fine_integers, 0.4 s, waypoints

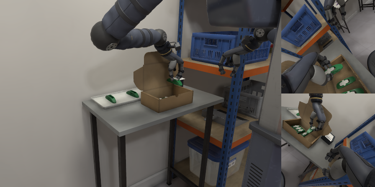R 302 -165 162, 9 2 -100, 94 33 9, 28, tips 15 25 124, 24 68 125, 6 68 125, -10 40 66, -21 39 59. L 425 40 125, 3 1 -100, -25 97 0, 17, tips 15 -30 124, 24 -62 125, 6 -62 125, -10 -43 56, -22 -41 51. Base. Camera -463 558 395, 88 -34 -33, -36 -93 0
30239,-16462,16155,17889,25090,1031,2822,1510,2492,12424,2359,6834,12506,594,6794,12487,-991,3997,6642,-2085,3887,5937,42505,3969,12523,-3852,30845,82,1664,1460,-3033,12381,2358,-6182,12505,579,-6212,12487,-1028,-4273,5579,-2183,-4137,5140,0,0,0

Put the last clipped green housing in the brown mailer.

30238,-16454,16159,17885,25089,1031,2795,1505,2469,12413,2356,6800,12547,590,6783,12511,-999,4004,6663,-2053,3887,5900,42457,4001,4817,-3849,30849,75,164,1595,-4069,12068,2277,-5628,12334,557,-5710,12299,-1062,-4224,5614,-2101,-4050,5227,-8,1,2
